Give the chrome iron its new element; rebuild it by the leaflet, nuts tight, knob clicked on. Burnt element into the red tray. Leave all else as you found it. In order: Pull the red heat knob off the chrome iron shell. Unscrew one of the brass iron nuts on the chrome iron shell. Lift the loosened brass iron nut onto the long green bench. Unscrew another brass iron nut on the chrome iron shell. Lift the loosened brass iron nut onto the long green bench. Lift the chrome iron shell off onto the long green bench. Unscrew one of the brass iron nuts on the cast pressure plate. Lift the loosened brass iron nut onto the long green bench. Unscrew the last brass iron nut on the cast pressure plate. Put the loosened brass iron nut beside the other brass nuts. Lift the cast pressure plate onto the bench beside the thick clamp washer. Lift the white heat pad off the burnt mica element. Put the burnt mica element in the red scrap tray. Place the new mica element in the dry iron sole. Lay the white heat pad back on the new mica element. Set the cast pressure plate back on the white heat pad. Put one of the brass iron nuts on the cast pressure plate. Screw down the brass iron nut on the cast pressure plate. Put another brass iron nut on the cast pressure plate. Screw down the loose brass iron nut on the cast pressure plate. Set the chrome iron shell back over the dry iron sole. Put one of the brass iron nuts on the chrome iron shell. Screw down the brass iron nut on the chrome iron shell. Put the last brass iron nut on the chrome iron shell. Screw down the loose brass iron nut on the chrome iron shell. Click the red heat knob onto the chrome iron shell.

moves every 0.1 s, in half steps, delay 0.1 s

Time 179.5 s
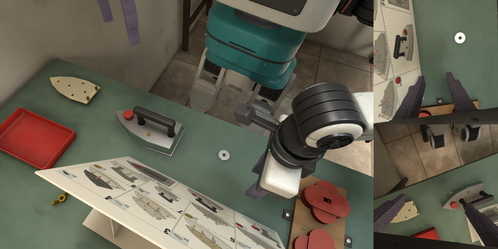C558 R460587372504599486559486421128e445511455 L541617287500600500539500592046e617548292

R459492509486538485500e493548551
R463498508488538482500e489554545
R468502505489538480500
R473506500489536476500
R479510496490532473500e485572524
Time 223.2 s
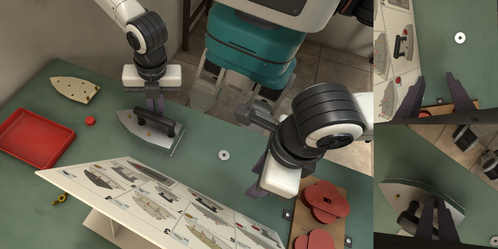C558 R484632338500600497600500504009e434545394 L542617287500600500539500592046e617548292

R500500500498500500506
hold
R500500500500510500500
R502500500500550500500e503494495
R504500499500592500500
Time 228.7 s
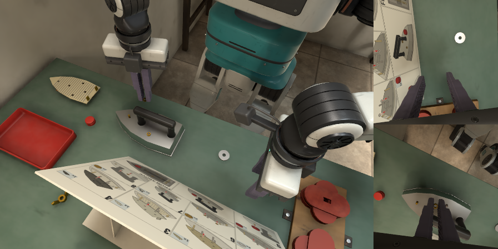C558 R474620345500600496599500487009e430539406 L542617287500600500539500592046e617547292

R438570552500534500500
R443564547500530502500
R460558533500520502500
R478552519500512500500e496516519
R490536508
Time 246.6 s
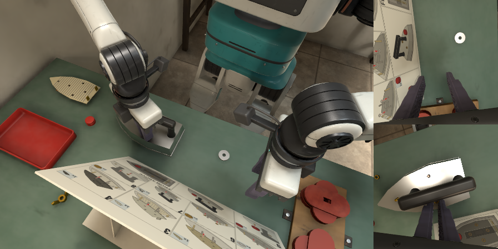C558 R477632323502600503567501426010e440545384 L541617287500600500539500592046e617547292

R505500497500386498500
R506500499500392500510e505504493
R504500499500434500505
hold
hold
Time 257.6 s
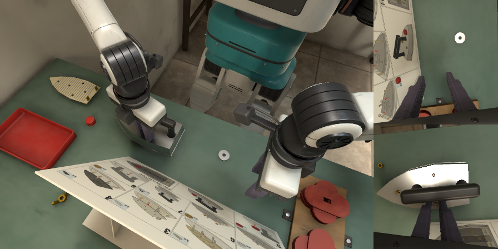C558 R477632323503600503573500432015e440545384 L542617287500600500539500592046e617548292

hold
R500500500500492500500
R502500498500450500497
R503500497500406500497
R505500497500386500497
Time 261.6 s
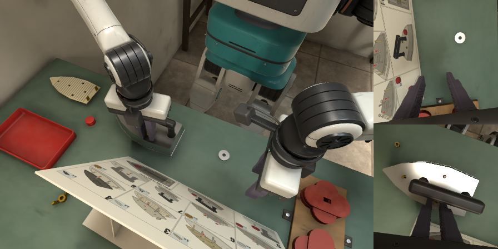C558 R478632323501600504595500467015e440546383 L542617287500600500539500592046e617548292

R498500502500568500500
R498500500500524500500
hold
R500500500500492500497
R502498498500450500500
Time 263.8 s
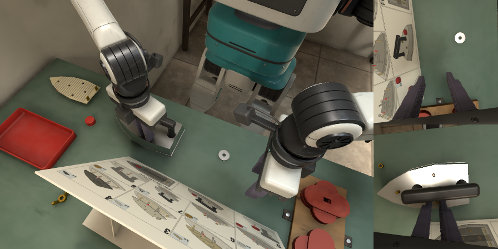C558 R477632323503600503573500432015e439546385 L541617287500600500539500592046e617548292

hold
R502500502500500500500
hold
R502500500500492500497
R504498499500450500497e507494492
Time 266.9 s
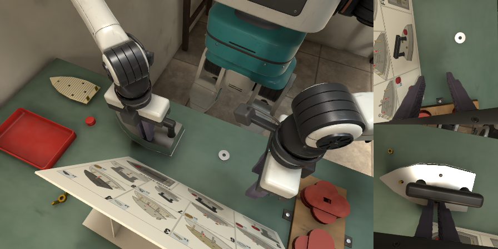C558 R478632323501600504596500473009e440547383 L541617287500600500539500592046e617548292

R502494500500476500500
hold
hold
R500498500
R500500500500500500506
R500500500500502500500
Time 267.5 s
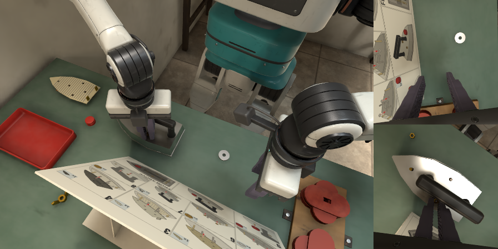C558 R478632323500600504600500504009e440548383 L541617287500600500539500592046e617548292

R500500500500510500500
R496502501500550500500e500490502
R494502501500592500500
R495500503500612500500
R495500505500608500492
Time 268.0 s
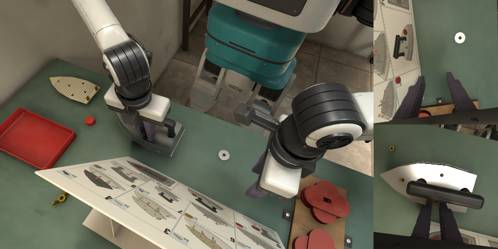C558 R478632323501600504590500457015e440547383 L542617287500600500539500592046e617548292

R497500503500568500500
hold
hold
R502500500500492500500
R503498497500450500497
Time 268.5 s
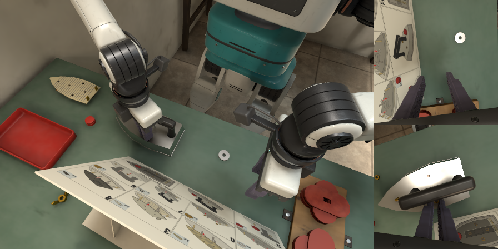C558 R477632323503600503566500425009e439546385 L542617287500600500539500592046e617548292

R505498497500406500497e506502490
R506496499500388498497
R506494499500392500497
R504494499500432500500
R502498500500476500500
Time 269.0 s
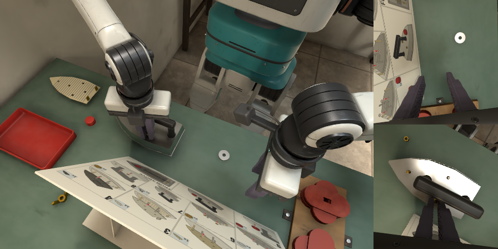C558 R478631322500600504600500499009e440547383 L542617287500600500539500592046e617547292

hold
hold
R500482500
R500464500
R500454500
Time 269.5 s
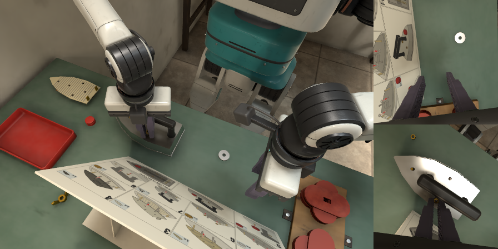C558 R478628322500600504600500503009e440547383 L541617287500600500539500592046e617547292

R500450500e503470505
R500448500
R498450500
R484462503502506500500
R469482507502512500500
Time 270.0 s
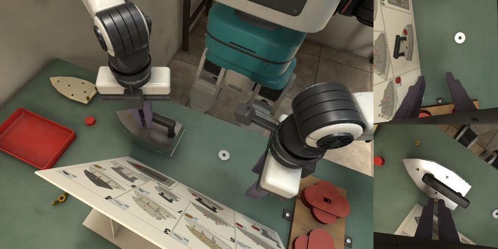C558 R478615323500600504600500503009e441540385 L542617287500600500539500592046e617548292

R449516509500520500500
R432548515500526500500
R418566518500530500500
R410570520500534500500
R412568517500534500500e477528536
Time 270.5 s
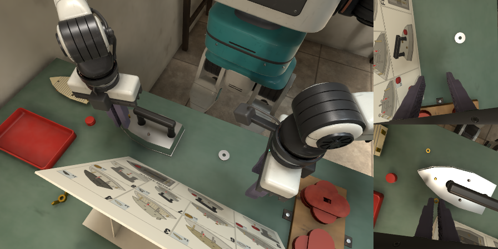C558 R460624326501600504598500480009e435544392 L541617287500600500539500592046e617548292

R421566515500530502500
R445560512498520502500
R467552507498512500500
R484534503
R496518499500502500509
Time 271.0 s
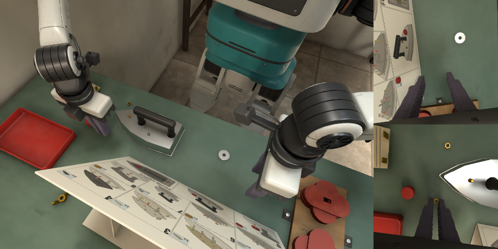C558 R445640330502600504592500460009e431552398 L542617287500600500539500592046e617548292

R500508500
hold
R500500500
hold
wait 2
R500488500
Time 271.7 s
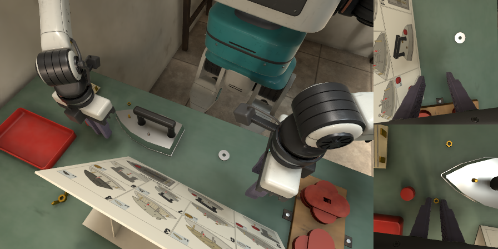C558 R444642329502600504592500460018e431553398 L542617287500600500539500592046e617548292

R500476500500502500497
R493464497500510502500
R485458495500522502500 L497500503
R474468493500540502500 L479498515
R463484490498556502500 L454494533
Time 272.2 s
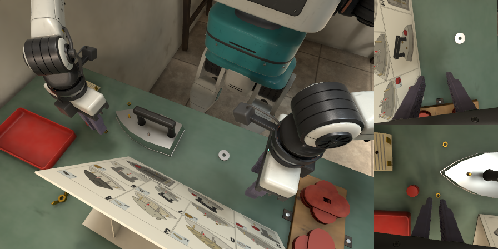C558 R442634329501600503586501449015e431550399 L541617287500600500539500592046e616548292

R456490487498566502500 L424492555
R452490486500572502500e506490489 L403490570
R452492486500574502500 L392488579
R450496484498574502500 L389488581500500500500
R452500486498574502500 L387490582e377484535
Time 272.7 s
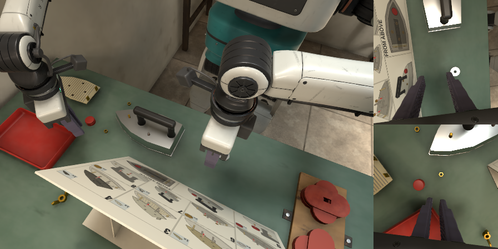C558 R430631325501600502536502407015e432548397 L517614305500600500539500592046e594545292

R452502486498574502500 L389490581e383490544
R452502486498572502500 L392492579500502502500e389496553
R456502487498566502500 L399498573
R467502491498552502500 L420500556
R478500493498534502500 L447502538
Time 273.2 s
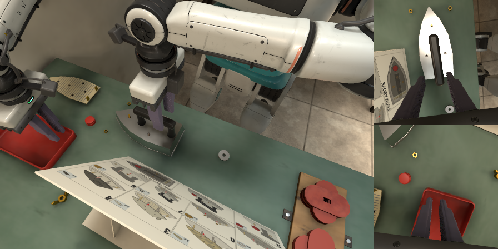C558 R417632321501600501471501404015e433550393 L488613326501600501540499592046e562543305

R489500496498516502500 L475500518
L493500504
hold
R500498498500500500500
hold
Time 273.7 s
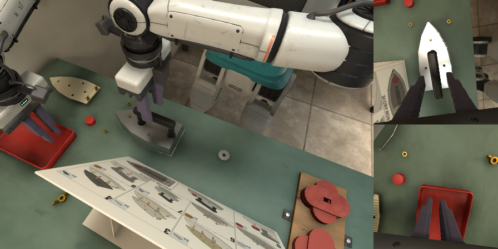C558 R415632321500600500460500408015e434551392 L483613330500600500540500592046e555544310

hold
L502520498
L502540498498498500500
L502546498
L500540500
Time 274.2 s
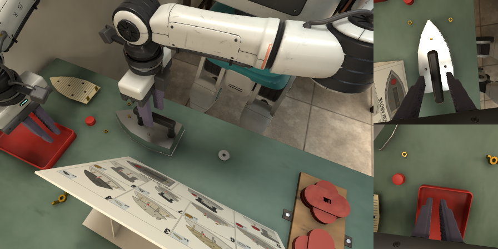C558 R415631320500600500460500408015e434551392 L483618329500600500539500592046e555546309

L500522500
hold
L500500500
L500500500500500500460
L500500500500500500460
L500500500500500500460
hold
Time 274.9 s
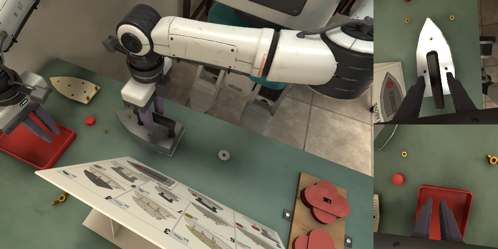C558 R415631320500600500460500408015e434551392 L483623329500600500539500592046e555549309

L500500500500500500473
hold
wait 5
L500480500
L500458500
R500500502 L500444500
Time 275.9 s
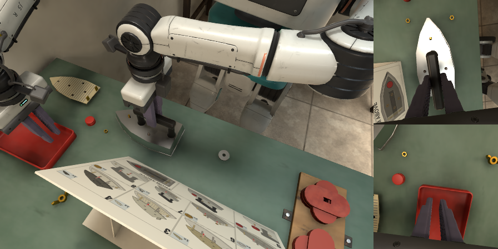C558 R415631320500600500460500408015e434551392 L483621329500600500539500592022e555548309

L502440500
L520446496
L543458493
L577480487
L606500481
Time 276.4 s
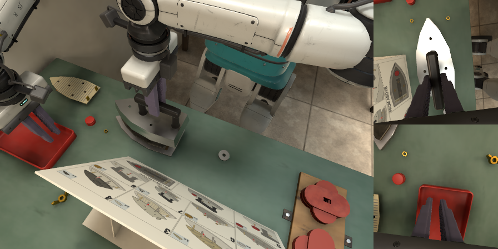C558 R415632321500600500460500408015e434551392 L488607328500600499539501592022e560541307

L626510477
L636514477
L638520476
L638526476
L638530476e634514487
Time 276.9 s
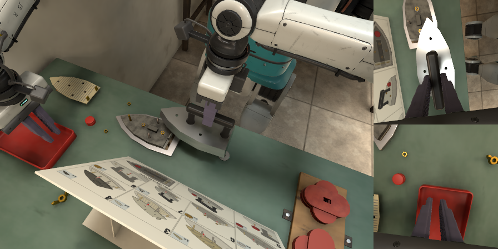C558 R415632321500600500460500408015e434551392 L521610322499600499539501592022e591541293

L636530477
L628528478
L617530481
L585534486
L549538491
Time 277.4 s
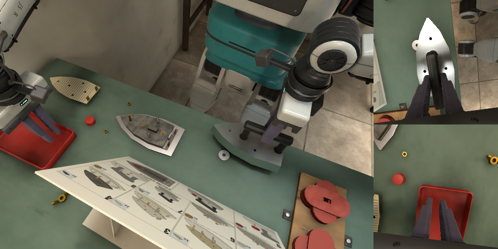C558 R415631321500600500460500408015e434551392 L557618316499600499539501592022e629548294

L521530495
L508518498500500498524
L500508500
hold
L500500500
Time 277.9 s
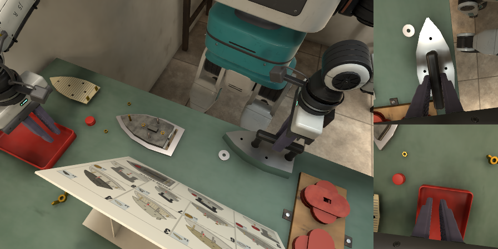C558 R415631321500600500460500408015e434551392 L563625315500600499539501592022e636552297

hold
hold
hold
hold
R524498505 L500472500
R552494511 L500446498500500500475
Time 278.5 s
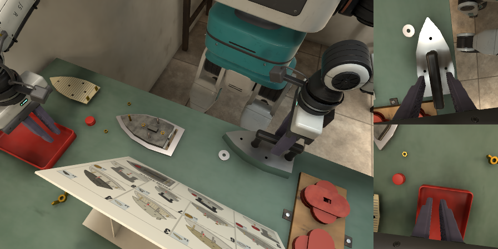C558 R415632321500600500460500408015e434551392 L563624315500600500539500592046e636552297

R582488519 L499454488
R605486522 L500476480
R620486525e496470519 L501490484502500500500
R625484528e502470508
R625484528e506474499
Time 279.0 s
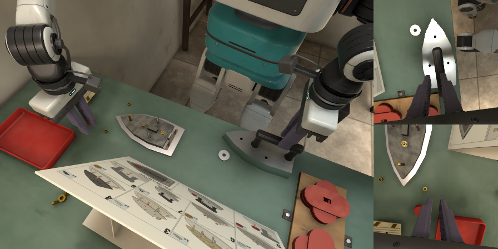C558 R442628327499600500460499408015e431545399 L563615312500600500539500592021e637548297

R619488527
R599498522502498498500
R577510516
R558520512
R543524509
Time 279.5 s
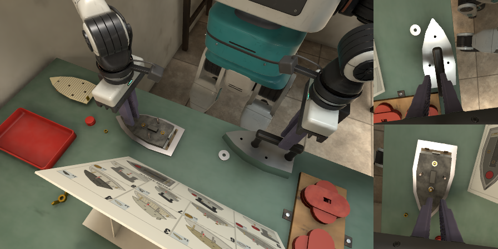C558 R469628333499600500461500408015e434540396 L563615312500600500539500592021e637548297

R524516505
R509506502
hold
hold
R500500500500510500500
R498502500500520500500
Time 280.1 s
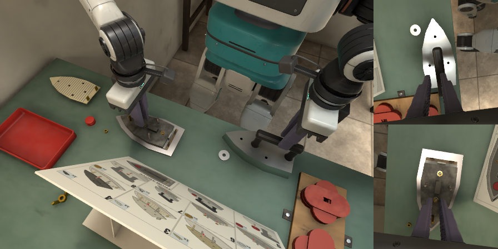C558 R473631334500600500461500408015e434541394 L563615312500600500539500592021e637548297

R498502500500522500500
R500504500500524500500
R500504500500524500500
R500502502500522500500
R498502502498524500500
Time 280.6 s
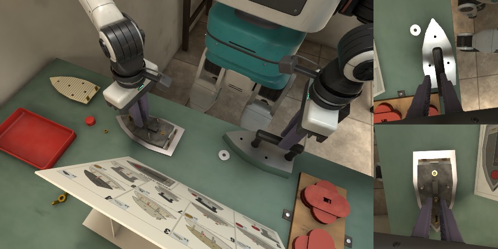C558 R473632334500600500442500418015e434541394 L563615312500600500539500592021e637548297

R498502500498524500500e500494502
R500502500500524500500
R500506502500522500500
R500520502500512498500
R500530500500504498485
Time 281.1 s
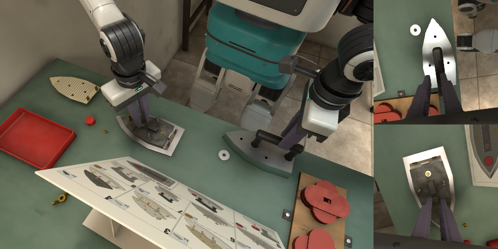C558 R473632334500600500426500433015e434541394 L563615312500600500539500592021e637548297

R500522500
hold
R500500500
hold
hold
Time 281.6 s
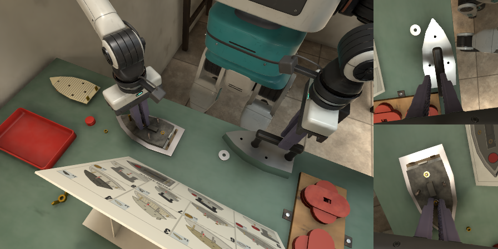C558 R473637334501600499424500434010e434543394 L563615312500600500539500592021e637548297

R500500500500492500500
R500500498500450502500
R500500498500406502500e502500498
R500500498500386500500 Le502492502
R500500498500392500510
